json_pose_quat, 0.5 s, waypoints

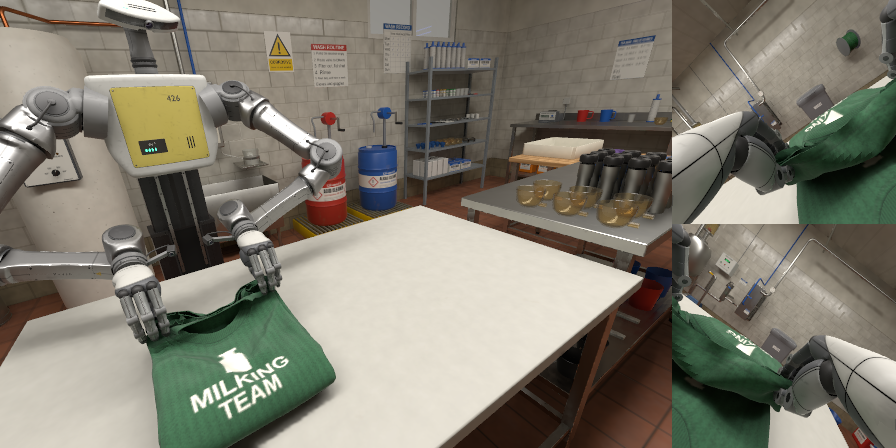R 589 -170 926, 52 -1 -86, 86 -2 52, 3, tips 18 44 133, 26 63 136, 7 64 135, -11 58 132. L 594 51 927, 52 -1 -86, -86 2 -52, 4, tips 17 -43 133, 26 -63 136, 6 -64 136, -11 -56 131. Base. Camera 1179 -151 1308, -76 54 -37, 60 80 -7
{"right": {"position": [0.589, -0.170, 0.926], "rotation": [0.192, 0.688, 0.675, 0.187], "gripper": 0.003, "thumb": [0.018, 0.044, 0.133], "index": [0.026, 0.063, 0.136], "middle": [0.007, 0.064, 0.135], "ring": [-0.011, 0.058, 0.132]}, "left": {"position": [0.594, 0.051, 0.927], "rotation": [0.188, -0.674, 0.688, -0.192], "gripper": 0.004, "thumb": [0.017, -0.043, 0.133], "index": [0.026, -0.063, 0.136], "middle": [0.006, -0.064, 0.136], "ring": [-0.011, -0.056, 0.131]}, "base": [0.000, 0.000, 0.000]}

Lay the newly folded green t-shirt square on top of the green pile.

{"right": {"position": [0.572, -0.170, 0.914], "rotation": [0.212, 0.682, 0.668, 0.209], "gripper": 0.000, "thumb": [0.019, 0.061, 0.127], "index": [0.023, 0.050, 0.131], "middle": [0.006, 0.058, 0.133], "ring": [-0.011, 0.058, 0.131]}, "left": {"position": [0.578, 0.051, 0.915], "rotation": [0.209, -0.668, 0.681, -0.214], "gripper": 0.000, "thumb": [0.018, -0.059, 0.126], "index": [0.023, -0.050, 0.131], "middle": [0.006, -0.056, 0.133]}}
